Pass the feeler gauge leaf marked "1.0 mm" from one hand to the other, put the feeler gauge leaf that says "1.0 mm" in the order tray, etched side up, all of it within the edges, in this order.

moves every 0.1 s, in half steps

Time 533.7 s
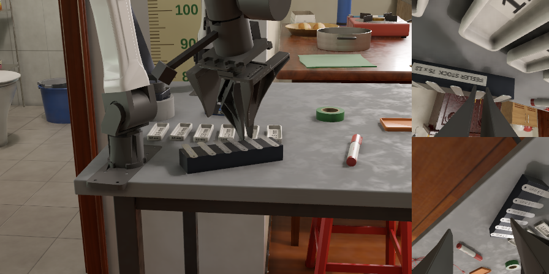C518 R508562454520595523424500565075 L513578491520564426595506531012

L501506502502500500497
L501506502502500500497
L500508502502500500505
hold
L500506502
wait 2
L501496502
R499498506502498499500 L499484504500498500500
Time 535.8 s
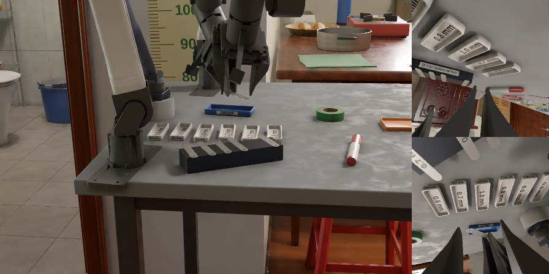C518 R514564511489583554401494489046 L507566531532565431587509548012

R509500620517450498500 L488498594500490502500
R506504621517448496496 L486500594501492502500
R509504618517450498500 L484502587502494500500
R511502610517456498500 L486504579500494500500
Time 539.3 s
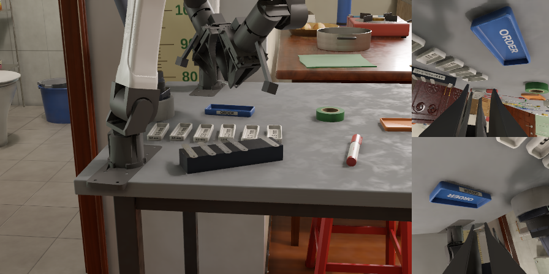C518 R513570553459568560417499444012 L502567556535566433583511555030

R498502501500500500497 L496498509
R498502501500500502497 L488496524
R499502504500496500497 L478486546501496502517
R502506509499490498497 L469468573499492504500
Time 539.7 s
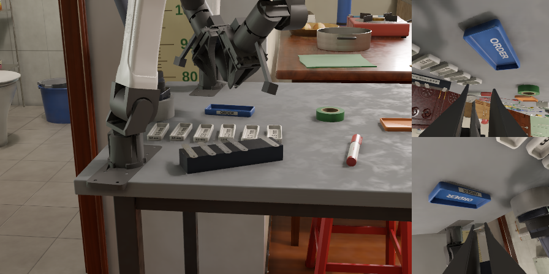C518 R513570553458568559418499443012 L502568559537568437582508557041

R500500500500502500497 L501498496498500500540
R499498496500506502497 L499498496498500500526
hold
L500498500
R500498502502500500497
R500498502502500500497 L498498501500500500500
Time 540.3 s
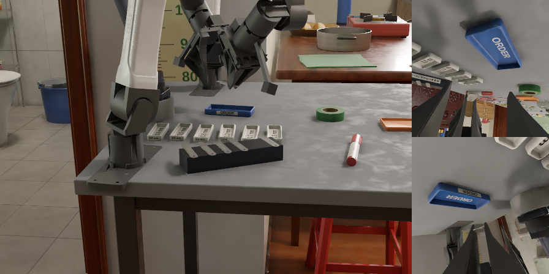C518 R513570553458568560417498444012 L502568559537568437582509557073

R498498501500498500497 L492494506507500504500
R498500501500498500497 L488488515517498506500
R502500500500500500497 L481478526527496509500
R502500500500500500497 L479470540534494511500
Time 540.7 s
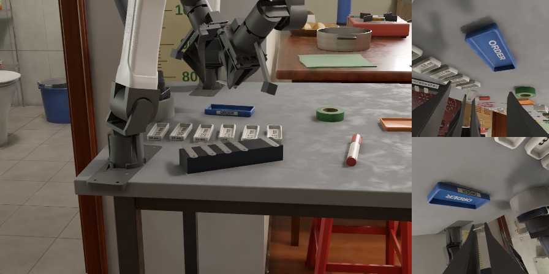C518 R513570553458568559417498444012 L499566562535576445581506559073

R501502504500496498497 L480462546536494511500
R503506511499490496497 L483454549532494510500
R507516520498480493497 L488448548527492509500
R509526529496470493497 L490446547520492509500
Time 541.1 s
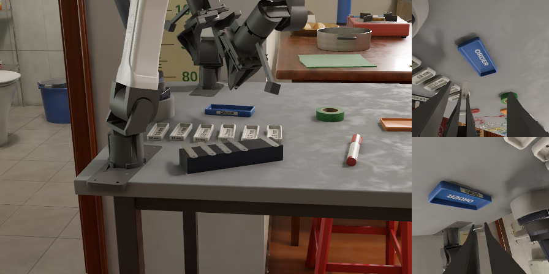C518 R513572555456570556421500438012 L496557571530588464578499563073

R508530535494464490497 L493456537513494507500
R507530537495462488497 L494472525507496504500
R508528535495462488497 L499486512
R506528533494464490500 L501492504502498500500
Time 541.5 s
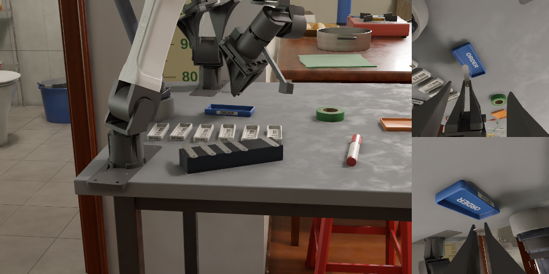C518 R515577562448575542440503420012 L495551576528591471576498565073

R504522526496470493500
R504516517497480495500
R502510509499490498497
hold
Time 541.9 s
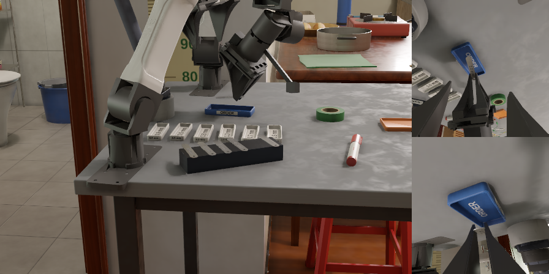C518 R515581566446578533452503412012 L495551576528592471576497565073

R500502500
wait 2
R499508498
R500516494500500500500
R498526493
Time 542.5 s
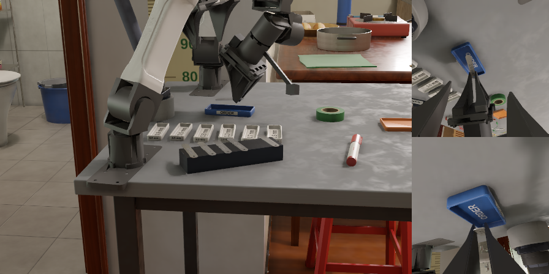C518 R515582565446577533452504413012 L495551576528592471576497565073

R498532491500500502500
R500528494
R501526496
R500520498
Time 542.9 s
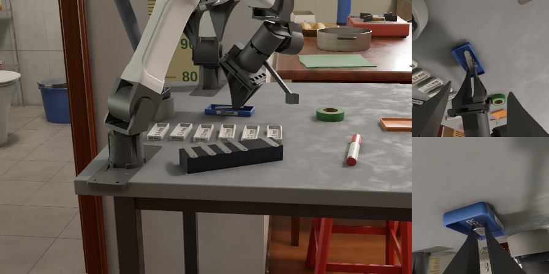C518 R515587564446577533452504413012 L495551576528592471576497565073

R500516498
R500512498
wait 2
R500510498500500502509
hold
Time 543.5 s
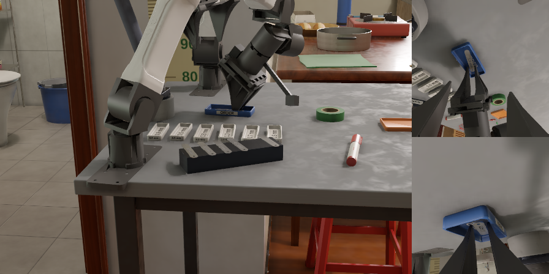C518 R515587564446577533451503413021 L495551576528592471576497565073

hold
hold
R500502500500500500500
R500484500
R500464494500504500500
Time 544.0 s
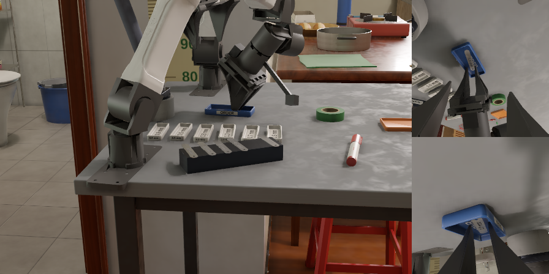C518 R515586564445577533451502413021 L495551576528592471576497565073

R493446486500510500500
R485438478502516499503
R479436470502522499500
R474442464502524500535
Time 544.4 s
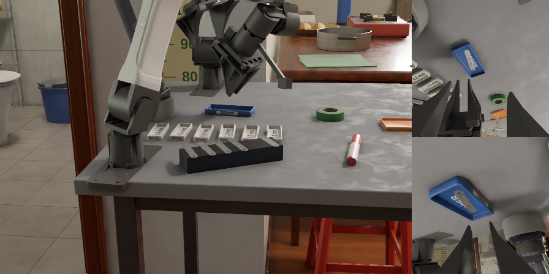C518 R512574559450577540441504419035 L495551576528592471576497565073

R471450462501524502500
R473462462500522502529
R477472469500520500500
R487480480502514500500
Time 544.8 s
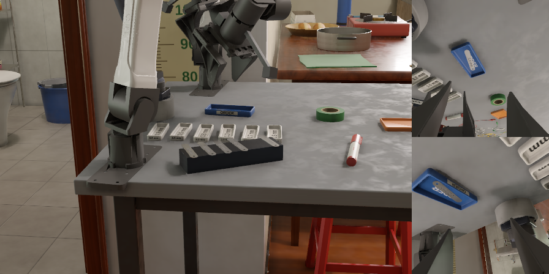C518 R507568553456577546431503428075 L495551576528592471576497565073

hold
hold
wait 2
R498498500500502500500
hold
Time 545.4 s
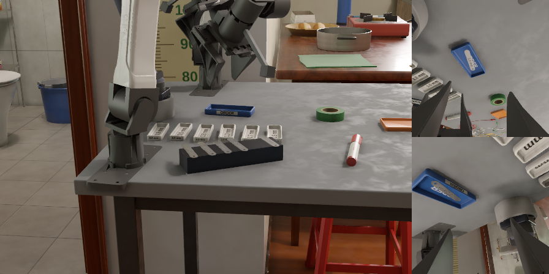C518 R507567552456577547429503429075 L495551576528592471576497565073

hold
hold
R500498500
hold
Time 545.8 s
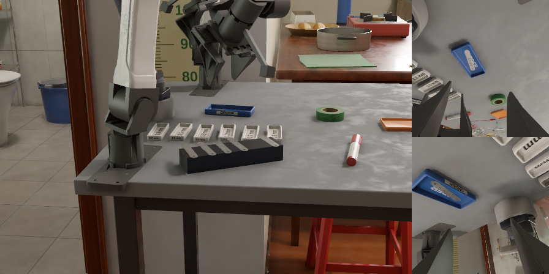C518 R507567552456577547429503429075 L495551576528592471576497565073

hold
hold
hold
hold
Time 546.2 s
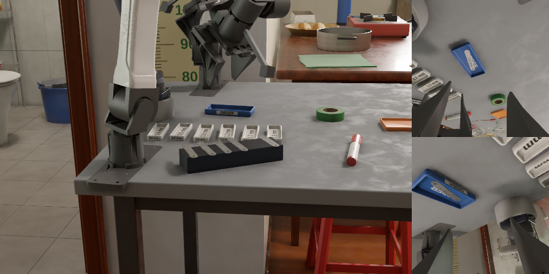C518 R507567552456577547429503429075 L495551576528592471576497565073

done
